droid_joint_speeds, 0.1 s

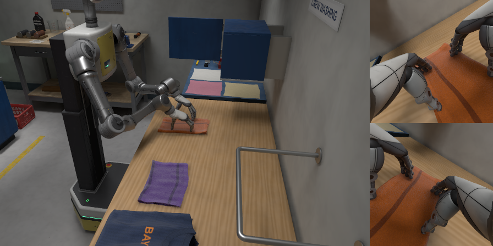R joints 28 30 -63 107 6 -66 74, 558 -41 832, -1 19 -98, 99 12 2, 98, tips 9 -6 134, 25 108 135, 7 108 135, -12 109 131. L joints 9 12 -35 108 0 -71 41, 556 81 833, 1 -19 -98, -100 6 -2, 99, tips 9 7 133, 25 -108 135, 6 -109 135, -11 -109 131. Torso joints 824. Base. Camera 802 -1524 1749, -13 85 -51, 99 15 1

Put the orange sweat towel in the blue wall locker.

[-0.04, -0.03, -0.01, -0.09, -0.05, 0.08, 0.00, 0.06, 0.000, 0.000, 0.000, 0.000, 0.000, 0.000, 0.000, 0.000, 0.000, 0.000, 0.000, 0.000, -0.02, -0.01, -0.01, -0.09, -0.02, 0.11, 0.00, 0.04, 0.000, 0.000, 0.000, 0.000, 0.000, 0.000, 0.000, 0.000, 0.000, 0.000, 0.000, 0.000, 0.000, 0.000, 0.000, 0.00]
